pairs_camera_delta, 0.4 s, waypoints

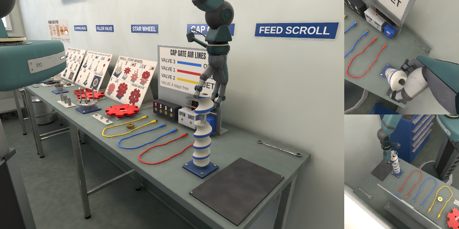R 99 -46 686, -46 89 -2, 68 37 64, 58, tips 15 10 124, 24 82 126, 6 84 125. Camera 1268, 1 -93 -36

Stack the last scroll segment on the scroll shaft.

position x=+0 y=+31 z=+12 rotation rx=+0.4 ry=+0.2 rz=-0.5 grip=-15 thumb thumb_x=+1 thumb_y=+16 thumb_z=-1 index index_x=-1 index_y=-6 index_z=-1 middle middle_x=+0 middle_y=-11 middle_z=-2
